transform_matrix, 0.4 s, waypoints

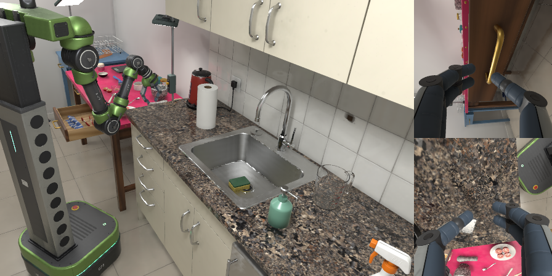R 450 -301 1044, 5 -1 -100, -81 59 -5, 29, tips 0 -24 145, 12 22 146, -12 22 146. L 317 510 706, 97 -20 -14, -13 3 -99, 23, tips 0 21 145, 12 -20 146, -12 -20 147. Base. Camera -852 -1396 1774, 76 42 -50, 51 -86 5
right matrix: -0.585 -0.809 0.050 0.450 -0.811 0.585 -0.013 -0.301 -0.019 -0.049 -0.999 1.044; gripper: 0.029; thumb: 0.000 -0.024 0.145; index: 0.012 0.022 0.146; middle: -0.012 0.022 0.146
left matrix: -0.202 -0.133 0.970 0.317 -0.979 0.030 -0.200 0.510 -0.003 -0.991 -0.136 0.706; gripper: 0.023; thumb: 0.000 0.021 0.145; index: 0.012 -0.020 0.146; middle: -0.012 -0.020 0.147
base: 0.000 0.000 0.000

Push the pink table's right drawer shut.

right matrix: -0.585 -0.809 0.050 0.450 -0.811 0.585 -0.014 -0.300 -0.018 -0.049 -0.999 1.044; index: 0.012 0.023 0.146; middle: -0.012 0.023 0.146
left matrix: -0.193 -0.004 0.981 0.343 -0.981 0.000 -0.193 0.495 0.001 -1.000 -0.004 0.676; gripper: 0.024
